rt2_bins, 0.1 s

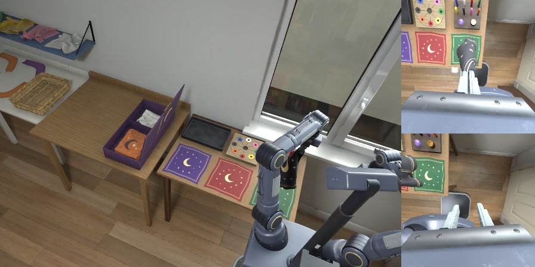R 359 -164 452, 14 0 -99, 17 -99 2, 39. L 415 136 479, 10 0 -99, -3 -100 0, 2. Base. Camera -656 328 1564, 64 21 -74, 38 -92 7

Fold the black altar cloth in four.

0 128 128 128 128 128 128 165 123 130 131 128 128 126 255 128 128 128
